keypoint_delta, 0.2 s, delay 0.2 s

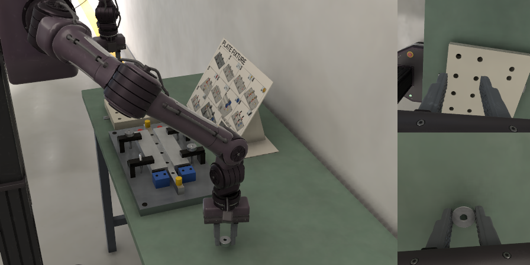R 68 925 1039, 0 100 0, -100 0 -7, 29. L -327 796 1843, 0 100 1, 92 0 38, 42. Base. Camera 963, 0 50 86, 100 0 0

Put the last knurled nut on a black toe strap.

R444476578469500505530500495 L499500501501500499501500499 B500500500
